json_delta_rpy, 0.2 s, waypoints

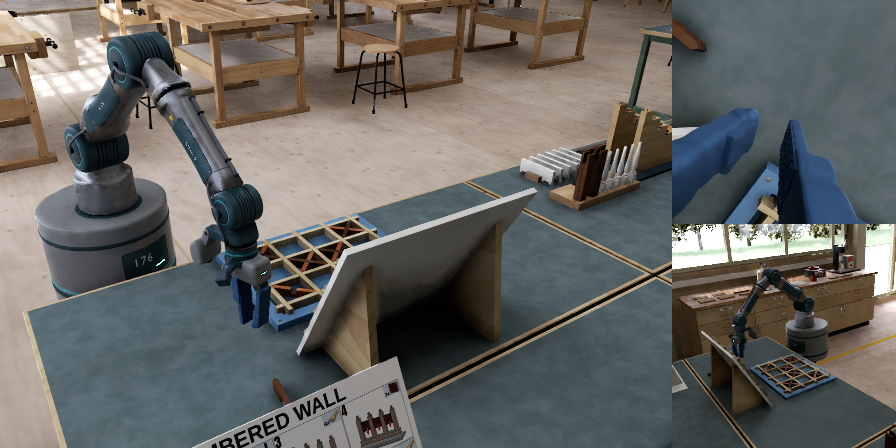R 650 -125 72, 6 -4 -100, -99 9 -6, 24. Base. Camera 1369 -839 825, -50 72 -47, 82 57 0

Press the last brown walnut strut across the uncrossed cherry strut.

{"arm": {"position": {"x": 38.7, "y": -24.1, "z": -0.5}, "rotation": {"roll": -2.5, "pitch": -0.2, "yaw": 17.0}}, "base": {"forward": -0.1, "left": -0.2, "turn_left": 0.0}}
